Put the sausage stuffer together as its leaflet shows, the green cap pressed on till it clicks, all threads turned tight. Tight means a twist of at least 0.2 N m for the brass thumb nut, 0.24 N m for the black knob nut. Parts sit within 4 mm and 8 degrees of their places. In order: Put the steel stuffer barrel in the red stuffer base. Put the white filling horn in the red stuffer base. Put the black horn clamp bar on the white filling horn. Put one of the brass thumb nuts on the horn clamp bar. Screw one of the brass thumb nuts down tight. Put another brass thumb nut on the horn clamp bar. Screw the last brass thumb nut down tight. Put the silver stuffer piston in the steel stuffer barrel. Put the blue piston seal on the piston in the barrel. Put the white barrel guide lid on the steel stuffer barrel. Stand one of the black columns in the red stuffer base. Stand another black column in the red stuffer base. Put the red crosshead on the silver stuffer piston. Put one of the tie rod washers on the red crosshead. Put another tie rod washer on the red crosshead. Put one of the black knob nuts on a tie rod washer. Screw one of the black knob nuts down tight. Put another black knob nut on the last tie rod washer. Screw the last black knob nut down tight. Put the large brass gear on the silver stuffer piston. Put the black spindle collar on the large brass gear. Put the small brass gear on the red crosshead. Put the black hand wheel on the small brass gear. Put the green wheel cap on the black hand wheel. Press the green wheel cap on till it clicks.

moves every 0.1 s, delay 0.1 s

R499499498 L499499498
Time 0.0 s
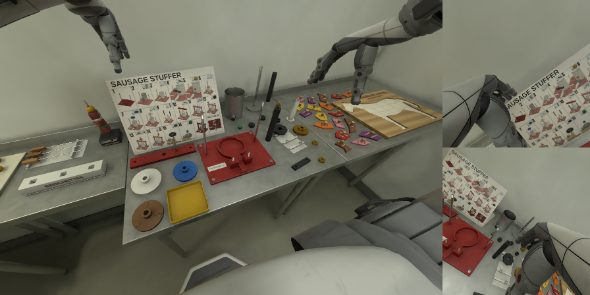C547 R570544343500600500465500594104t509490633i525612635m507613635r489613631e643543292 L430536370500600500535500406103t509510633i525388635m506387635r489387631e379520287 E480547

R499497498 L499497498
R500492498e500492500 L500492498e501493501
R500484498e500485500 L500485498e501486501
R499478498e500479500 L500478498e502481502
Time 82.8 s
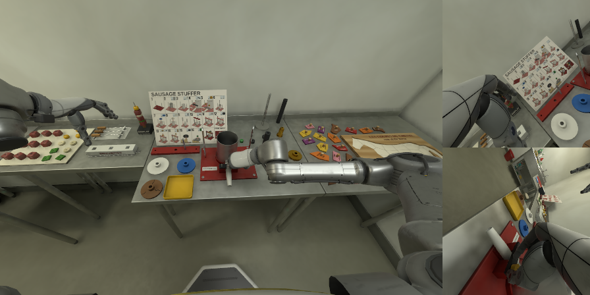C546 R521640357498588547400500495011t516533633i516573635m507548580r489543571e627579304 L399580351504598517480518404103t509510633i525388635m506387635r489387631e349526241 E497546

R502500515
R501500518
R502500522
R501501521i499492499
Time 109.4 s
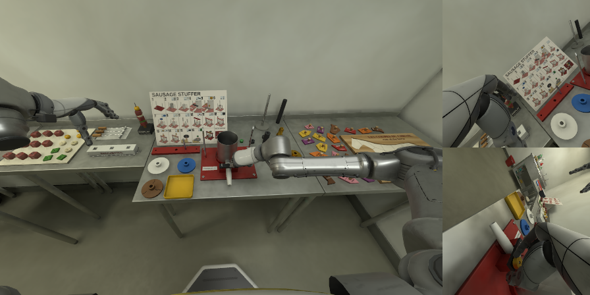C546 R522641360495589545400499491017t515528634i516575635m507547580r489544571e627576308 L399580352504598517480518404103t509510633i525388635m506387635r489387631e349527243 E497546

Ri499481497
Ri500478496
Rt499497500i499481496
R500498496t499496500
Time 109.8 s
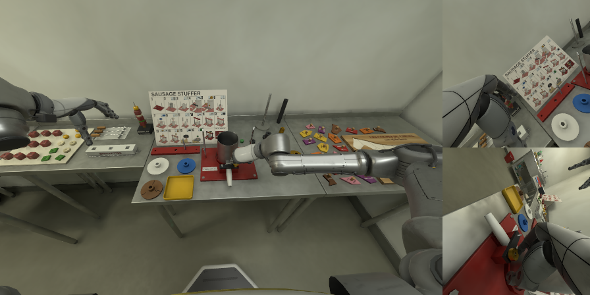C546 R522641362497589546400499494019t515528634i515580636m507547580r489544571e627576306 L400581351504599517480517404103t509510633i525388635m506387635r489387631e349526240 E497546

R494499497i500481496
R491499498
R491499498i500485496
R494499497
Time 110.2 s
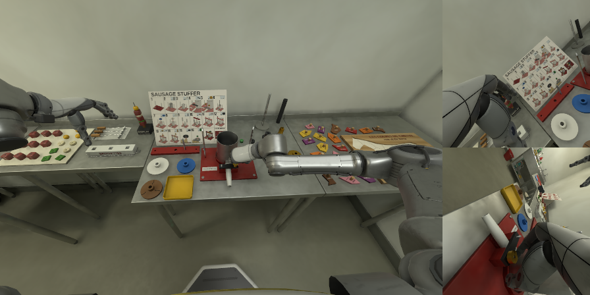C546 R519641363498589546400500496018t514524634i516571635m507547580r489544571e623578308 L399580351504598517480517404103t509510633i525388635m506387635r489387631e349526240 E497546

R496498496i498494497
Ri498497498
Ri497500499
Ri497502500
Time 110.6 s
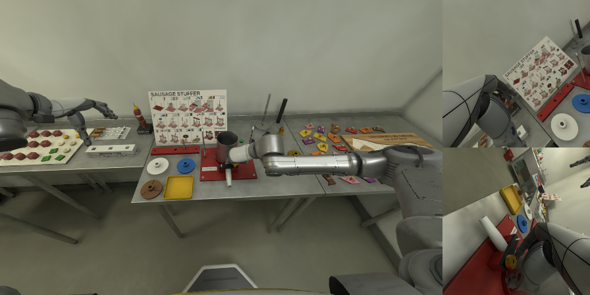C546 R517641362498588547400500495016t514524634i517567633m507547580r489544571e623579309 L399580351504598517480517404103t509510633i525388635m506387635r489387631e349526240 E497546

Ri497503500
Ri496505500
Ri499507501
Ri500506502
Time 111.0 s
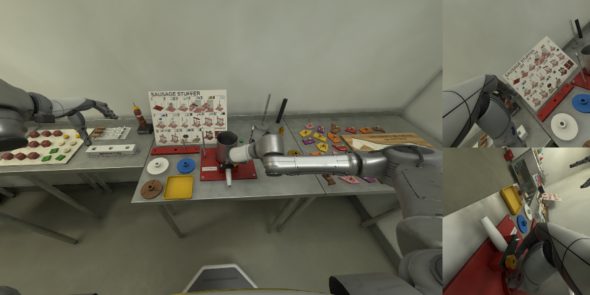C546 R517641363498589546400500495019t514524634i516572634m507547580r489544571e623579309 L399580351504598517480517404103t509510633i525388635m506387635r489387631e349526240 E497546

Ri500504501
hold
Ri500501500
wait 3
R501498495
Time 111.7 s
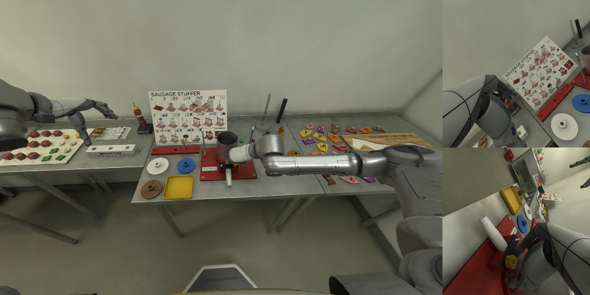C546 R517641363498588547400500495022t514524634i516577635m507547580r489544571e623579309 L399580351504598517480517404103t509510633i525388635m506387635r489387631e349526240 E497546

R501498490
R501499487
R501499487
R501499491
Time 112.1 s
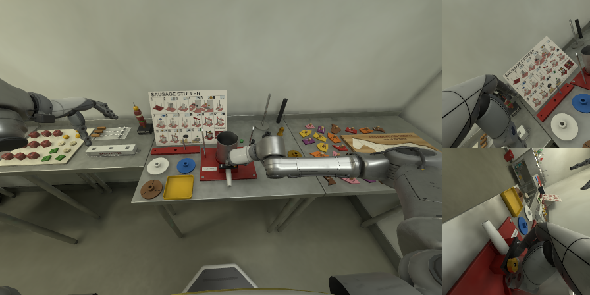C546 R517640359498588547400500495022t514524634i516577635m507547580r489544571e624580307 L399580351504598517480517404103t509510633i525388635m506387635r489387631e349526240 E497546

hold
hold
hold
R501499498501500500500t501504500i500497500
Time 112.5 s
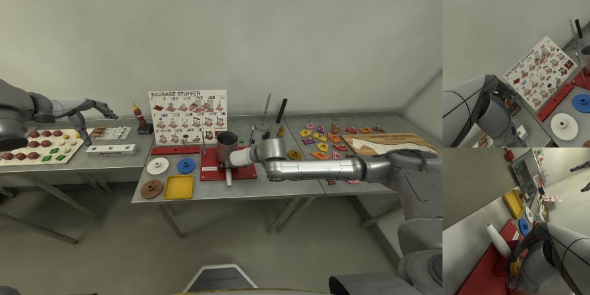C546 R517641358498588547400500495022t514524634i516577635m507547580r489544571e624580307 L399580351504598517480517404103t509510633i525388635m506387635r489387631e349526241 E497546

R502500498t500506499i500496499
R507500499t501517496i502485496m500500498r500500498
R513499500t500501500i500498500m499500500r500500501
R514499500t500506499i501495499m499500500r500500499
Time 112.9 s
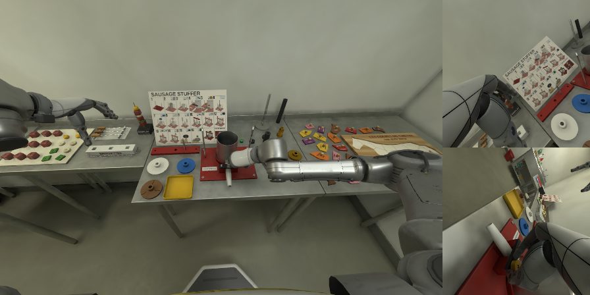C546 R520640357498588547400500495008t516535632i517571634m507547579r489544570e626580305 L399580351504598517480517404103t509510633i525388635m506387635r489387631e349526241 E497546

R513500500t500512496i502484495m500500497r500500497
R510500501500500500500t501518494i503476493
Rt500512496i502478494m500500497r500500497
R506501504t497483505i499498501m500500502r500500503
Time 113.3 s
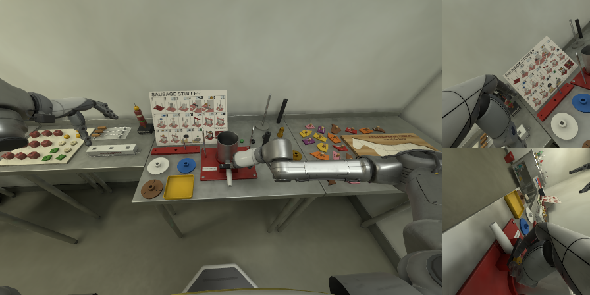C546 R522640357496588547400499494000t519548628i518574635m507547576r489544567e629578304 L399580351504598517480517404103t509510633i525388635m506387635r489387631e349526241 E497546

R507501506t496480506i498499500r500500504
R507501507i498499500
R504501509m500500502
R502501510i498493499
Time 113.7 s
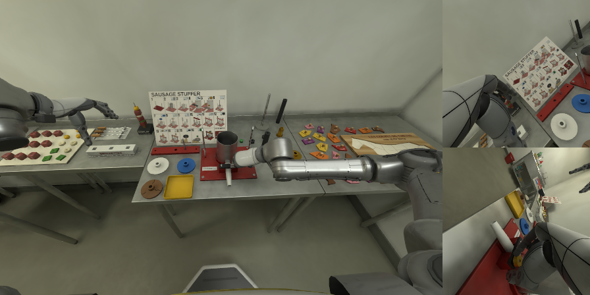C546 R522640358496588547400499493017t515529634i517578636m507547579r489544571e628577306 L399580352504598517480518404103t509510633i525388635m506387635r489387631e348526242 E497546

R503501511i498492499
Ri498492499
Ri497492499
Ri497491499
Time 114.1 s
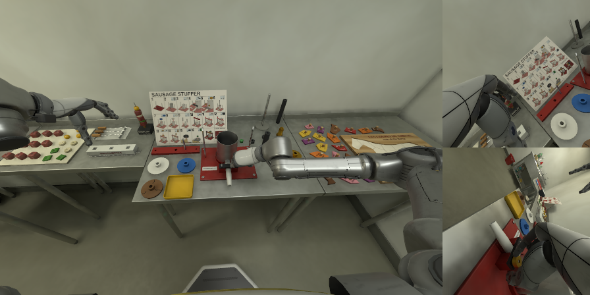C546 R522640359496589546400499492017t515528634i518576636m507547580r489544571e628576306 L399580352504598517480518404103t509510633i525388635m506387635r489387631e349527243 E497546

Ri497491498
R505501511
R505501512i497490498
R505501513i497490498
R505501515i497490498
Ri496489498
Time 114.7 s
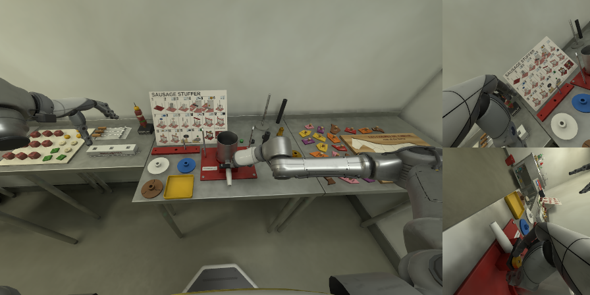C546 R522640359495589546400499492016t515528634i518575636m507547580r489544571e628576307 L399580352504598517480518404103t509510633i525388635m506387635r489387631e349527243 E497546

R506501516
Ri496489498
Ri499482497
Ri500479496
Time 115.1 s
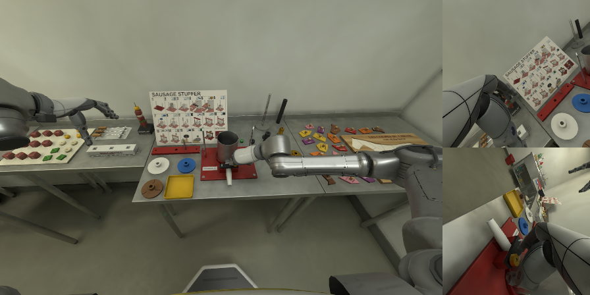C546 R522640362496588547400499493020t515528634i514582637m507547580r489544571e627576307 L400581352504598517480517404103t509510633i525388635m506387635r489387631e349527242 E497546

R505499498t500498500
R501499498t499496500i500482496
R495500500i501481495
R492500501i501481495
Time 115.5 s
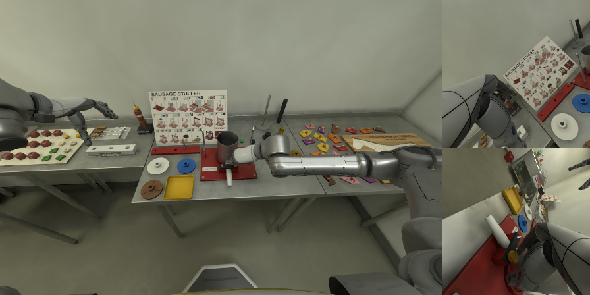C546 R521640362497588547400500494021t514526634i515579636m507547580r489544571e626578307 L400580351504598517480518404103t509510633i525388635m506387635r489387631e349526241 E497546

R492499501i501484495
R495499500i500489496
R497498499i499493497
Ri499497499
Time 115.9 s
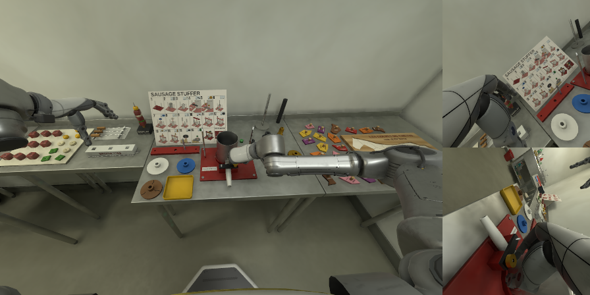C546 R517641362497588547400500495016t514524634i517567633m507546580r489544571e623579309 L399580351504598517480517404103t509510633i525388635m506387635r489387631e349526240 E497546

Ri498499500
R501500499i498502501
Ri497503501
Ri498506502
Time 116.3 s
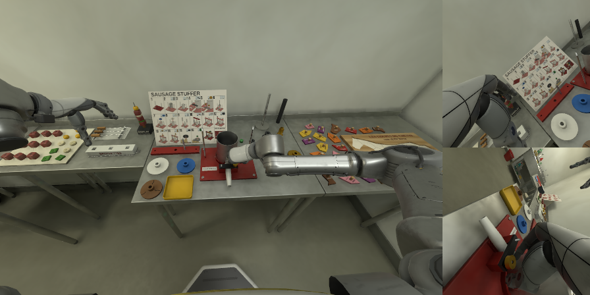C546 R517641363497588547400500495017t514524634i516569634m507546580r489544571e623579309 L399580351504598517480517404103t509510633i525388635m506387635r489387631e349526240 E497546

Ri499507502
Ri500506501
hold
hold
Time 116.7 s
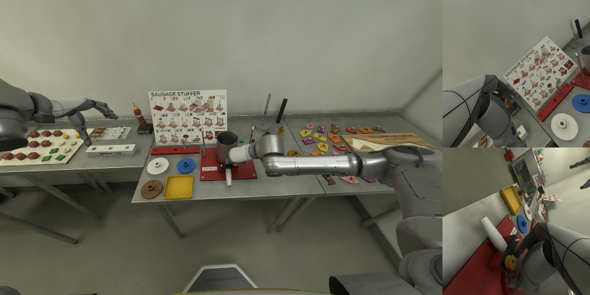C546 R517641363497588547400500495021t514524634i516577635m507547580r489544571e623579309 L399580351504598517480517404103t509510633i525388635m506387635r489387631e349526241 E497546

R502499495
R502498490
R502499487
R501499487
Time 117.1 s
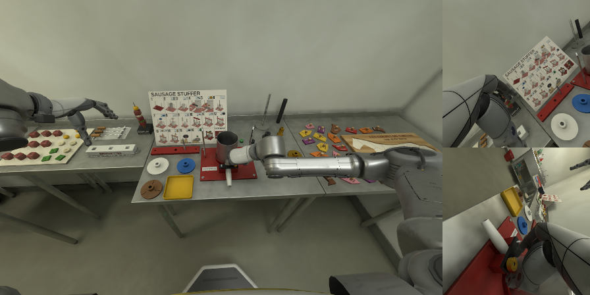C546 R518640359497588547400500495021t514524634i516577635m507547580r489544571e624580307 L399580351504598517480517404103t509510633i525388635m506387635r489387631e349526240 E497546

R500500491
hold
hold
R501499499
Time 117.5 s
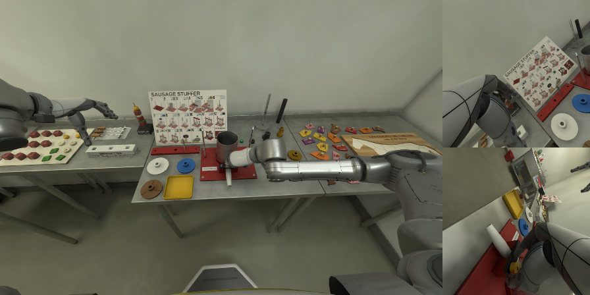C546 R517641358497588547400500495021t514524634i516577635m507547580r489544571e624581306 L399580351504598517480517404103t509510633i525388635m506387635r489387631e349526241 E497546

Rt501503500i500498500
Ri500499500
R503499498t501511498i501491498m500500499r500500499
R508499498t500501500i500499500m500500501r500500501
R513499499t500504499i500497499m500501500r500499500
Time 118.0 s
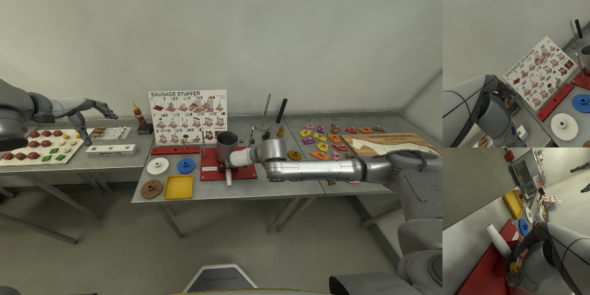C546 R518640357497588547400500495012t515531634i517572634m507547579r489544571e625580306 L399580351504598517480517404103t509510633i525388635m506387635r489387631e349526241 E497546

R514500500t500511498i501490498m500501498r500500498
R512500500500501500500t499500500i500499500m500501500r500500499
R509500501t500505499i501489498m500500499r500501499
Rt499491502i500495500m500500502r500500502
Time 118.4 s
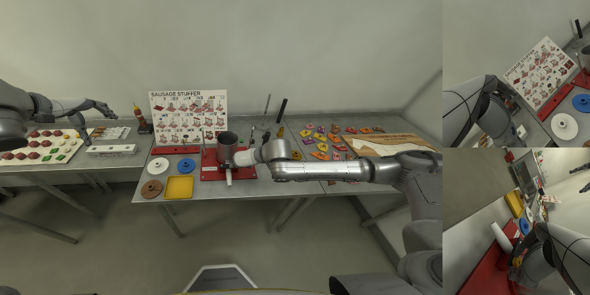C546 R522640357497588547400500495012t516535633i516579636m507548579r489543570e628578304 L399580351504598517480518404103t509510633i525388635m506387635r489387631e349526241 E497546

R505501503i500492499
R505501504i500491499
R504501505i500488498
R504501507i500486498
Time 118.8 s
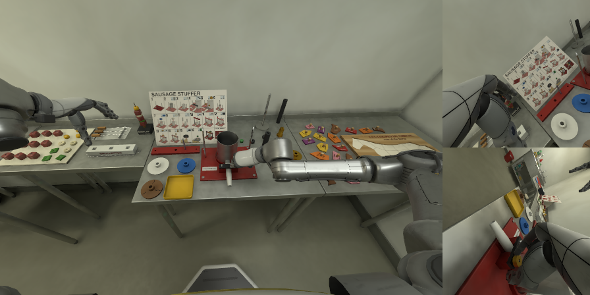C546 R523640358497588547400499495020t515528635i516581636m507547580r489543572e628578304 L399580351504598517480517404103t509510633i525388635m506387635r489387631e349526241 E497546

R504501508i500485498
R505501509i500484498
Ri500482497
Ri500480496
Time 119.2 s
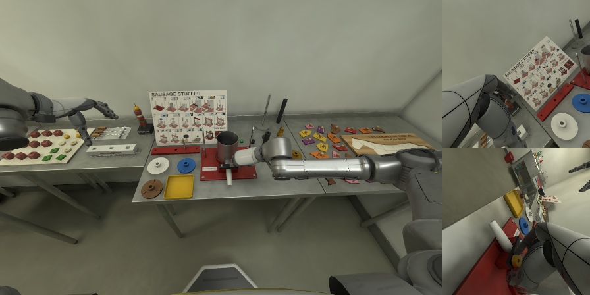C546 R522640359496588547400499494020t515528635i516581637m507547580r489543572e628577306 L399580352504598517480518404103t509510633i525388635m506387635r489387631e349526242 E497546

Ri501479496
Ri501477495
R507500506i501476495
R507500507i502475494
R508501509i502475494
R508501510i502474493
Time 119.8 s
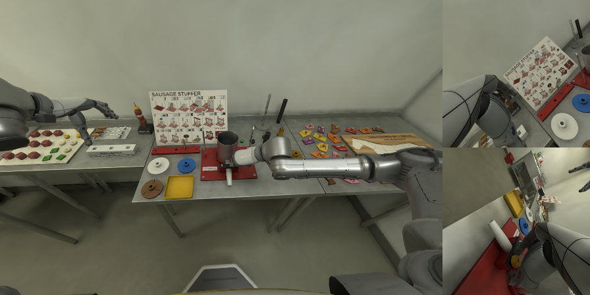C546 R522640359496588547400499493019t515528635i516579636m507547580r489543572e628577306 L400580352504598517480518404103t509510633i525388635m506387635r489387631e349526242 E497546

R508500511i502473493
Ri503472493
Ri503471492
Ri503470492
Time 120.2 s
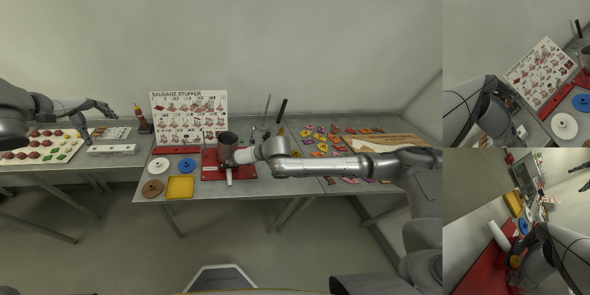C546 R522640360496588546400499493019t515528635i517579636m507547580r489543572e628577307 L400580352504598517480518404103t509510633i525388635m506387635r489387631e349527242 E497546

Ri502470491
Ri503469491
R510501510i503468491
R511501511i504467490
R511501512
R511501514
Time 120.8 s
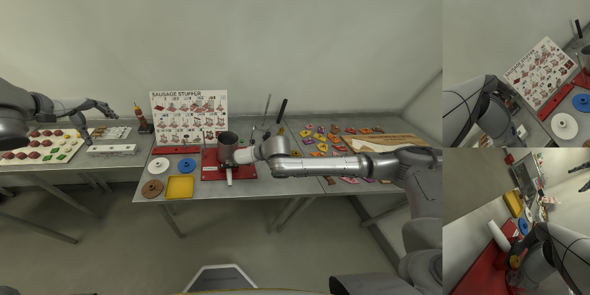C546 R522640361495589546400499493019t515528635i516578636m507547580r489543572e628577307 L400580352504598517480518404103t509510633i525388635m506387635r489387631e350527243 E497546

hold
hold
Ri505466489
hold
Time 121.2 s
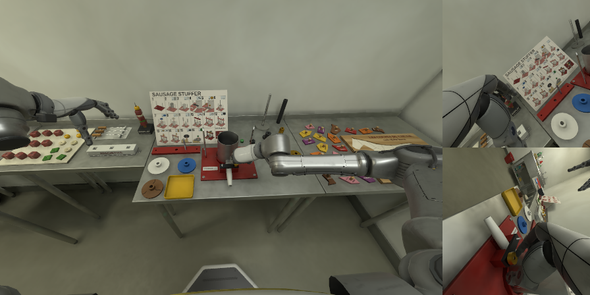C546 R522640363496588547400499494018t515528635i515578636m507547580r489543572e627576307 L400581352504598517480517404103t509510633i525388635m506387635r489387631e350527242 E497546

R508501496t500499499i505470489
R501501493t500496500i504477491
R496501494i503478491
R493501495i503480492
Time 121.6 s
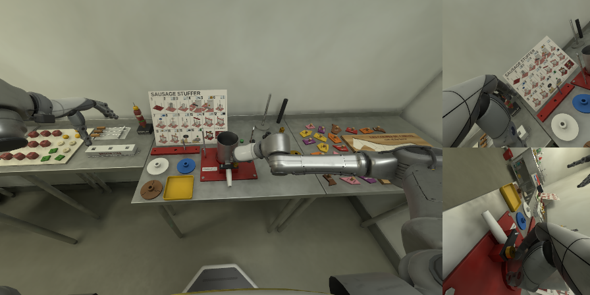C546 R522640364498588548400499496016t514526634i516569634m507547580r489543572e626578306 L400580351504598517480517404103t509510633i525388635m506387635r489387631e349525240 E497546

R492501495t500499500i502484494
R494500494i501489495
R496499493i500494497
Ri499498499
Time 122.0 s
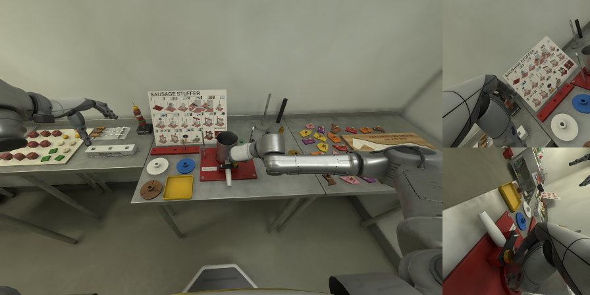C546 R518641364498588548400500496014t514524634i518561632m507547580r489543572e623579308 L399580351504598517480517404103t509510633i525388635m506387635r489387631e349525239 E497546

Ri499501500
Ri498503501
Ri498505501
Ri498506501
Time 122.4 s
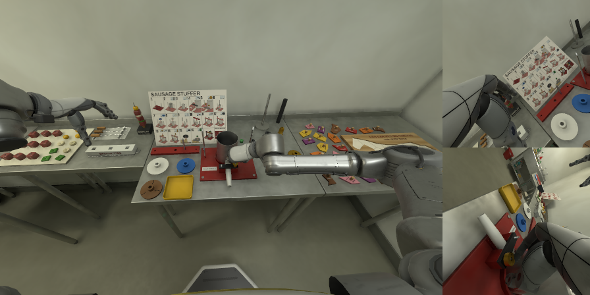C546 R518640364498588547400500496016t514524634i517566633m507548580r489543572e623579309 L399580351504598517480517404103t509510633i525388635m506387635r489387631e349525240 E497546

Ri498506501
Ri499507501
Ri500506502
hold
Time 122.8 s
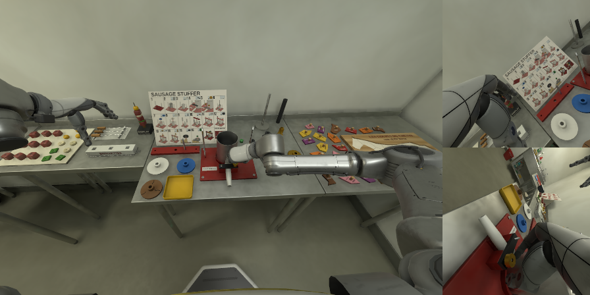C546 R518641363498588547400500496020t514524634i516574635m507548580r489543572e623579309 L399580351504598517480517404103t509510633i525388635m506387635r489387631e349526241 E497546

R500499495i500502501
R499499492500499500500i500501500
R500499492
R501500493
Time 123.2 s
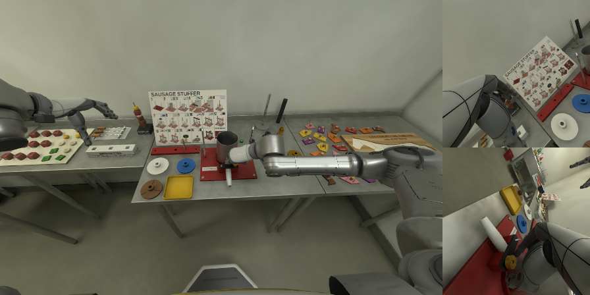C546 R517640362497588547400500495022t514524634i516577636m507548580r489543572e623579308 L399580351504598517480517404103t509510633i525388635m506387635r489387631e349526240 E497546

R502500491
R501499488
R501499490
hold
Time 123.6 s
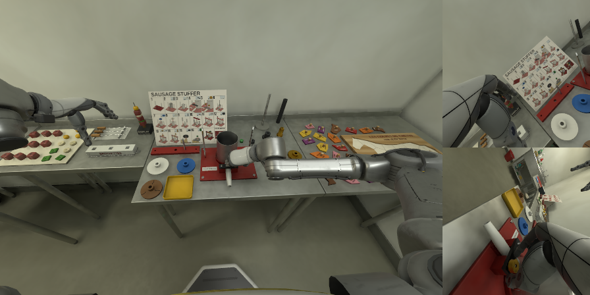C546 R517640358497588547400500495022t514524634i516577636m507548580r489543572e624581306 L399580351504598517480517404103t509510633i525388635m506387635r489387631e349526240 E497546

hold
hold
R500500499t501504500i500496500
R502500498t501509498i501491498m500499499r500500499
R508500499t502519495i503481495m500500496r500500497
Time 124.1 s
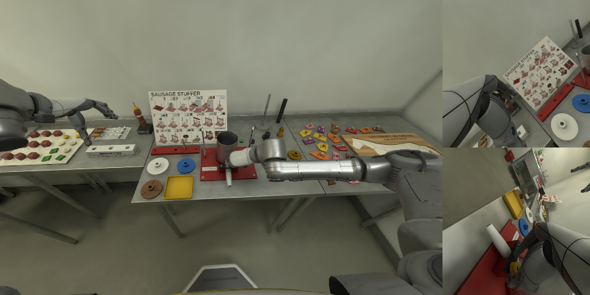C546 R518641357497588547400500495016t515528634i517574635m507547580r489543572e625581306 L399580351504598517480517404103t509510633i525388635m506387635r489387631e349526241 E497546

R513500500t502525492i503475492m500500496r500500497
R514499500t501516495i502485495m500500496r500500497
R515499501500501500500t497486504i498507502m500500502r500500502
R513500503i498506501m500499504
